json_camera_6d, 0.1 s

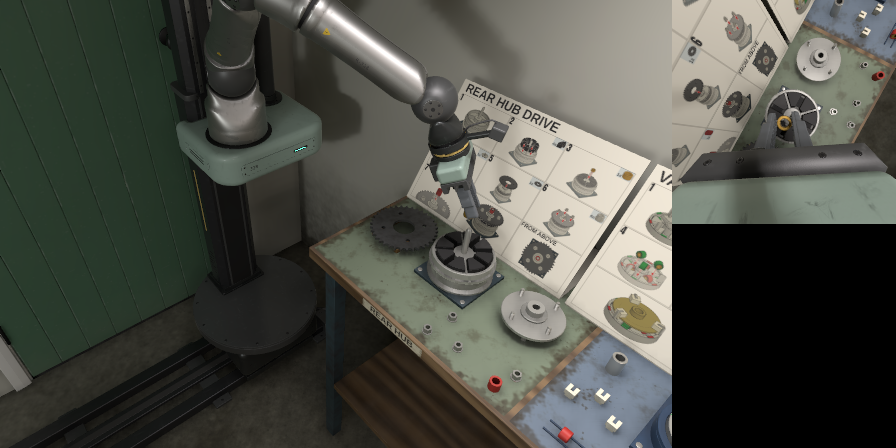R 254 -32 947, 41 77 49, -30 62 -72, 21. Base. Camera 1559, 1 -76 -65
{"arm": {"position": [0.254, -0.032, 0.947], "rotation": [0.860, -0.150, -0.487, -0.302, 0.620, -0.724], "gripper": 0.021}, "base": [0.000, 0.000, 0.000]}

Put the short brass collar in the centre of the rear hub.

{"arm": {"position": [0.255, -0.022, 0.936], "rotation": [0.848, -0.125, -0.516, -0.345, 0.610, -0.714], "gripper": 0.017}, "base": [0.000, 0.000, 0.000]}
